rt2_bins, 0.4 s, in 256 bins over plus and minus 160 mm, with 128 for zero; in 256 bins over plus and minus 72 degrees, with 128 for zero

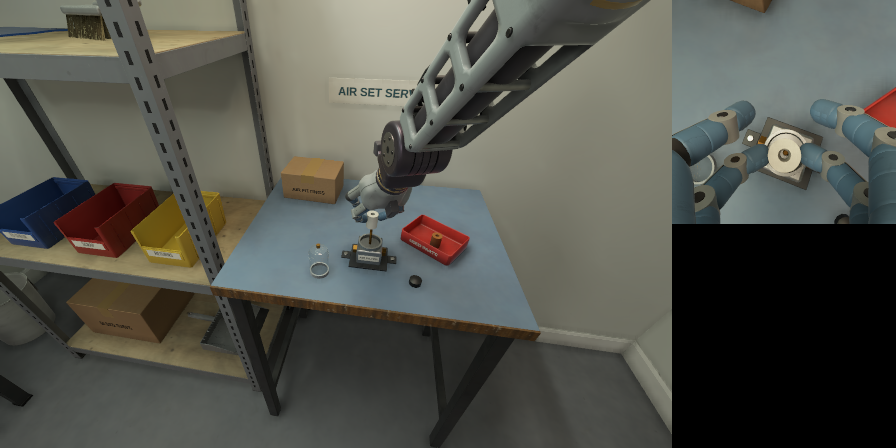R 854 214 138, 54 21 -81, 37 -93 0, 39, tips 19 -28 147, 18 27 147, -18 18 146, -18 -18 146. Camera 325 204 505, 78 13 -61, 16 -99 0

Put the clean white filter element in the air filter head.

0 129 128 125 128 128 128 174 128 128 128 128 128 128 128 128 128 128 128 128
